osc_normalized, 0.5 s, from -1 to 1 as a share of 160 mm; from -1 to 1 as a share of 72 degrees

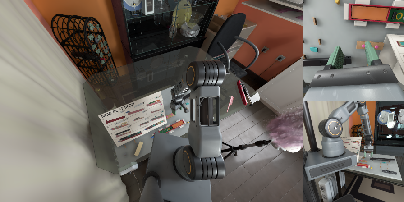R 415 58 91, -18 -21 -96, -78 62 1, 57. Base. Head 12 58. Camera 7 180 828, 52 11 -85, 21 -98 0

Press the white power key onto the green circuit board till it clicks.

[0.552, 0.554, -0.025, 0.127, -0.076, 0.171, -0.20, 0.000, 0.000, 0.000, 0.000, 0.000]
